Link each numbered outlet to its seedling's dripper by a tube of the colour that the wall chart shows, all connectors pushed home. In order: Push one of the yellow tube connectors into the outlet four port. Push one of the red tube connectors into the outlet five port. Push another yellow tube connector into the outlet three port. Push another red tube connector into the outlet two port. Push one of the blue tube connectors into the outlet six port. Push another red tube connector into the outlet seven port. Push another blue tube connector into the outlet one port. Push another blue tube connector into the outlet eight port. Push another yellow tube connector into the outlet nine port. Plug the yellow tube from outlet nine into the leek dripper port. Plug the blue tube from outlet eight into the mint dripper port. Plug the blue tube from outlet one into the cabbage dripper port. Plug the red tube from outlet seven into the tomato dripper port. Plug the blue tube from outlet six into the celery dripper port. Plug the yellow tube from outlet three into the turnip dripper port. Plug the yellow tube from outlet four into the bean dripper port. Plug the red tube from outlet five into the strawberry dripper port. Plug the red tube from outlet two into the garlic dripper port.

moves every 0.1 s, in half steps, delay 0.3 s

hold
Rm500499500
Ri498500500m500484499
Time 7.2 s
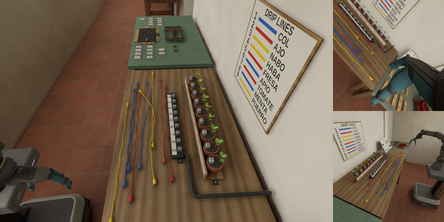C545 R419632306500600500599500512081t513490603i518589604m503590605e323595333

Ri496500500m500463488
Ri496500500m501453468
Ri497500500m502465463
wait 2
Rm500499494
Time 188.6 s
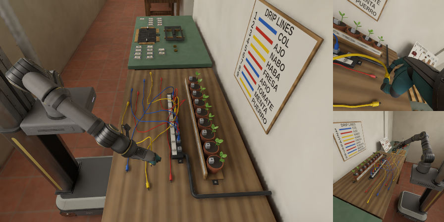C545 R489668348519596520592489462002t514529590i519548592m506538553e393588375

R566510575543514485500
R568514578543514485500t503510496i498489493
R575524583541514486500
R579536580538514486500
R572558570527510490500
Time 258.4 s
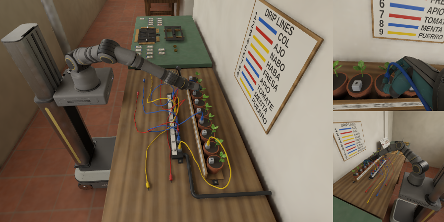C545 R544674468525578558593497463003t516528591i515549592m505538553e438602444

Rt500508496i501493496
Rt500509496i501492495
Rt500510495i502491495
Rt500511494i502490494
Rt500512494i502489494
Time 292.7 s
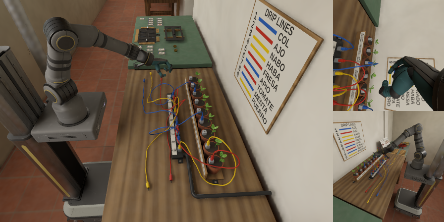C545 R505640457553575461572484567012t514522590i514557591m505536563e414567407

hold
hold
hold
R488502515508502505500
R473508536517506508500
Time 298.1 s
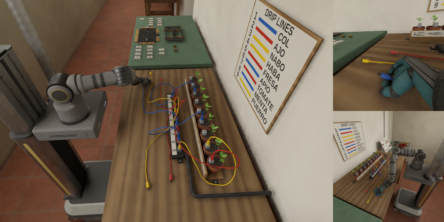C545 R462701528497567574600507499012t514522590i514557591m505536562e452624429

Ri500496500
Ri500496501
Rt500499500i500496501
Rt500496500i500495500
Ri501495500
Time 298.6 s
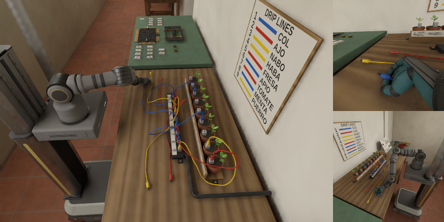C545 R462701528497567574600507499006t514526591i515553591m505536562e452624430

Ri501495500
Rt500502499i500499499
Rt501506499i501498498m500500499
Rt501508498i501496497m500500497
Ri501495497
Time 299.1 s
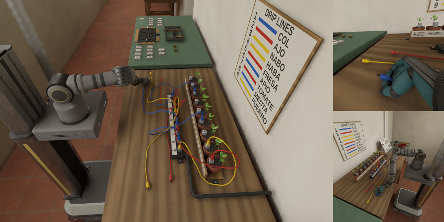C545 R462701528497567574600507499006t514523591i516547592m505536562e452624430

Rt501507497m500500497
Ri501495498m500500497
hold
Ri500494498m500500497
hold
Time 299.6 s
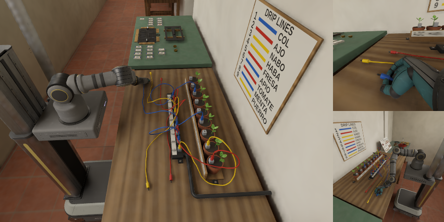C545 R462701528497567574600507499003t515526590i516547591m505537559e452624430

Rt500506498m500500497
R500496500
R500478500t501509496i502491495m500501498e502494492
R501456497t501512494i502489493
R507422493496498498500t501509496i501492495m500501499
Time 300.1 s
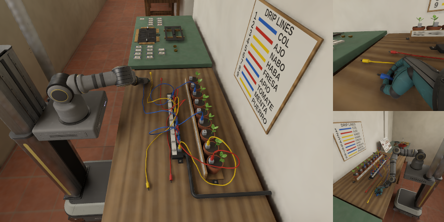C545 R462701528496567574600507499003t515526590i515547592m505537555e452624430

R517398485491496496500t501506498i500495498
R527382476479494492500
R535380466468490487500i501495497e467372474
R541384460460488485500t501508497i501493496e455374477
R544390458457488484500t501509496i501492495e448388478
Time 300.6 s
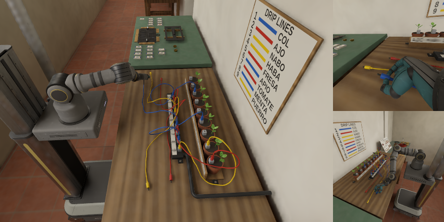C545 R464686526497571571600505500003t515526590i516547592m505538553e451612426

R546398457457488484500t501510496i502491495
R548406456457488484500t501511495i502490494
R548416453455486485500t501512494i501489493
R554424450455486485500t502512494
R556434446455486485500t502509496i499492495
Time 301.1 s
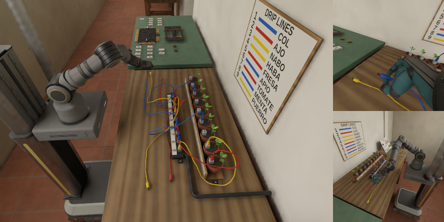C545 R473666518500587550600495508003t515527591i518547592m505538553e441589421

R558444442456486483500t502505497i499495497
R562454440456488483500
R562462437456488483500i501495498
R564470436456488483500t500507497i501494497e501500490
R564476436457486484500t500508497i501493496
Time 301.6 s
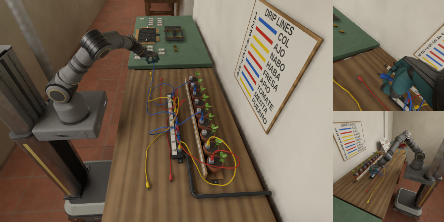C545 R484652506508598521597488520003t515526590i515547592m505538553e435581418

R564482436457486484500t501509496i502492495
R565484434457488484500t501511496i502491495
R566490432456488483500t501512495i502490494
R565492431456488483500i501489493
R568498431456486483500t501512494
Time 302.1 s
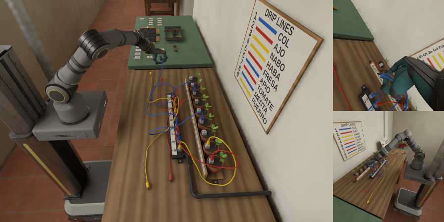C545 R498647493519598491593485534003t515527590i516547592m505538553e435581417

R569500429456488483500
R570504428456488483500
R572506427457488484500
R574510423457486484500
R578512421457486484500
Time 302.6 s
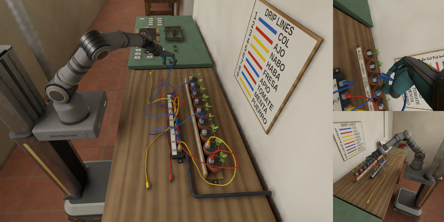C545 R513645477533587464588487546002t515527590i516547592m505538553e436583416

R581518418456486483500
R584528416459488483500
R585548421464490485500
R581568430472492489500e542560495
R568586446484494493500
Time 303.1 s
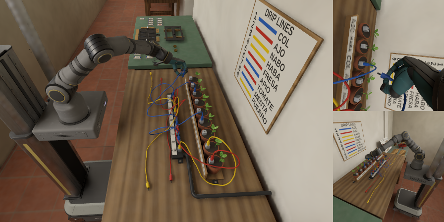C545 R529648460546568443581494558002t515527590i516547592m505538553e440587416

R551594461
R530584476
R514566489
R505538497t501510496i502491495
Rt501506497i501494497
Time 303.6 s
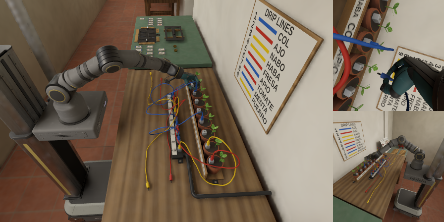C545 R545664448553555435578498562002t515527590i516547592m505538553e448599416

R500504500t501505498i500495497
hold
hold
hold
hold
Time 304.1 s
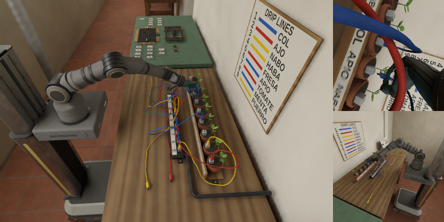C545 R546669447553555435578498562003t515527591i516547592m505538553e449602416

R499500498
hold
hold
hold
hold
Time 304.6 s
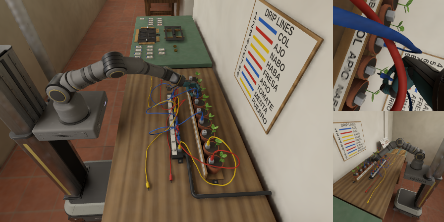C545 R546669447553555436578498562003t516527591i515547592m505538553e449602416

R500504500499500506500
R500508500497500511500
R500512500
R500514500
R499514498
